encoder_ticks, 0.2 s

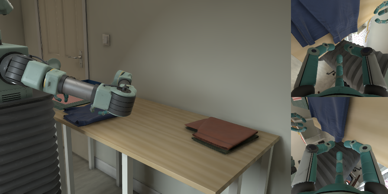R joints 62 55 -66 111 -93 81 -41, 417 -138 99, -15 68 -72, -47 -69 -55, 29, tips 0 -22 147, 19 11 147, -20 11 147. L joints 59 57 -62 111 -94 84 -55, 407 156 99, -15 -67 -72, 29 -73 62, 29, tips 0 22 146, 20 -12 147, -19 -11 146. Torso joints 325. Base. Camera -354 -1181 519, 71 65 -27, 68 -73 1
2756,2668,1293,3305,991,2969,1579,29,0,-22,147,19,11,147,-20,11,147,2717,2694,1343,3316,982,3005,1420,29,0,22,146,20,-12,147,-19,-11,146,325,0,0,2048

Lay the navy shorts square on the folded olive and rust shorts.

2794,2649,1274,3310,931,2991,1721,29,0,-23,147,20,11,147,-20,12,146,2757,2679,1322,3326,918,3029,1540,29,0,23,146,20,-11,147,-20,-11,146,325,0,0,2048
